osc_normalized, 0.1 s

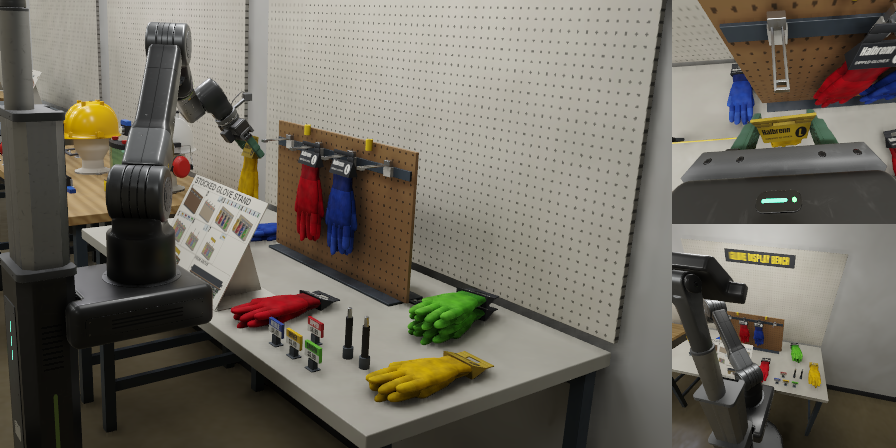R 612 493 330, 63 -4 -77, -1 -100 5, 63. Base. Camera -533 -1518 718, 57 78 -25, 81 -58 4

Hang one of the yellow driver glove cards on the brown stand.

[0.048, -0.003, 0.003, 0.000, 0.000, 0.000, -0.12, 0.000, 0.000, 0.000]
